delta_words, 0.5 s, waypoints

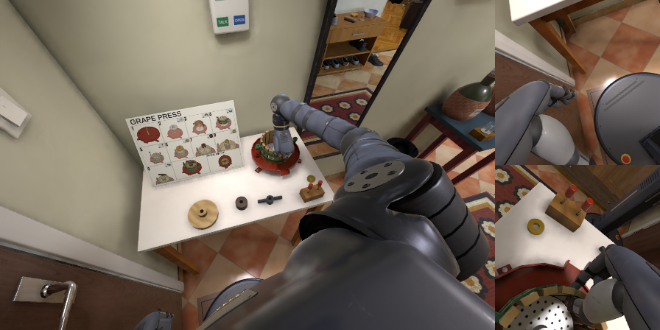R 138 645 539, -6 97 22, 24 22 -94, 1, tips 16 35 124, 16 56 125, 7 45 63, -10 43 55, -22 42 50. L -216 683 -58, 37 87 -32, 45 -47 -76, 96, tips 15 12 123, 21 -106 124, 4 -106 125, -13 -107 122, -28 -104 102. Base. Head -39 53. Camera 742, -2 80 60, 100 2 0

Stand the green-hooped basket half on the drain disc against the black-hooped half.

R down 1 open 4t500497500i500503500m500500500r500500500l500500500 L right 0 tipaway 0i500500500m500500500l500500500 B500500500
